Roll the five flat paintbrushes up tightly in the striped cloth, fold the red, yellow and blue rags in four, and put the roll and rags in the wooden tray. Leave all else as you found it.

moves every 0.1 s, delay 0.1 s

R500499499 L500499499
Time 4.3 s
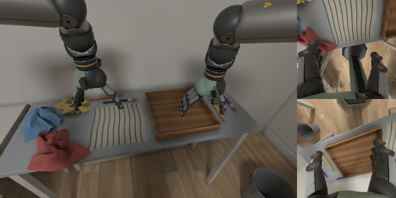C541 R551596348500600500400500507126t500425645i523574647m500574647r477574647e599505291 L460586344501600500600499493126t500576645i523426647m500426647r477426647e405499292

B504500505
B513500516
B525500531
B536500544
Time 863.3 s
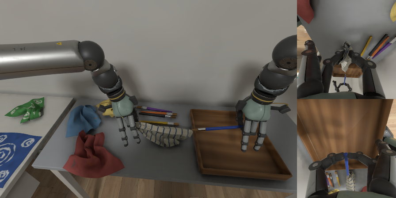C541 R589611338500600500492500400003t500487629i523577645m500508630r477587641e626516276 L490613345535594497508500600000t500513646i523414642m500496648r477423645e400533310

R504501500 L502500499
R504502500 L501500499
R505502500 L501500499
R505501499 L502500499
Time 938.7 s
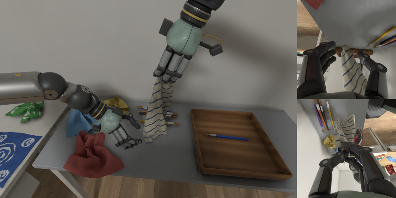C541 R512555340466594503493500400000t500496643i523499644m500512648r477499644e594493282 L492613332570571495507500600055t500537645i523464647m500464647r477465647e379539293

L525505496
L517503498
L510502498
hold
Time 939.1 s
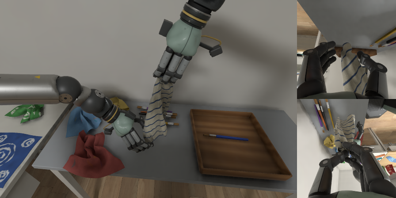C541 R512555340466594503493500400000t500496643i523499644m500512648r477499644e594493282 L501616331570571495507500600055t500537645i523464647m500464647r477465647e386539300

hold
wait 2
L501499499t500498500i500502500m500502500r500502500
L502499499t500495500i500505500m500505500r500505500
L503499500i500505500
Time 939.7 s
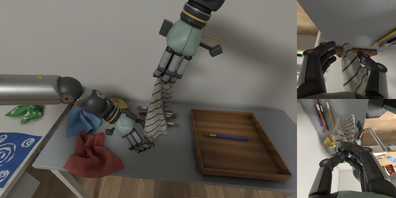C541 R512555340466594503493500400000t500496643i523499644m500512648r477499644e594493282 L501616331570571495507500600055t500537645i523464647m500465647r477465647e387539301

L503500500t500495500i500506500m500505500r500505500
Lt500495500i500506500m500505500r500505500
L502499499t500495500i500506500m500505500r500505500
L502499499t500495500i500506500m500505500r500505500
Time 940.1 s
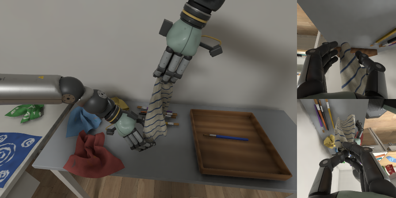C541 R512555340466594503493500400000t500496643i523499644m500512648r477499644e594493282 L502616332570571495507500600044t500532645i523471647m500470647r477471647e387539302

L503499499t500495500i500506500m500505500r500505500
L503499499t500495500i500506500m500505500r500505500
Lt500495500i500506500m500505500r500505500
L501499499t500495500i500506500m500505500r500505500
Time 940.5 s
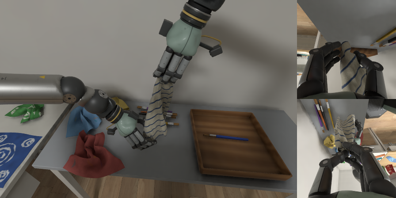C541 R512555340466594503493500400000t500496643i523499644m500512648r477499644e594493282 L503616332570571495507500600032t500526645i523478647m500476647r477476647e388539302

L501499499t500495500i500506500m500505500r500505500
Lt500495500i500506500m500505500r500505500
Lt500495500i500506500m500505500r500505500
Lt500495500i500506500m500505500r500505500
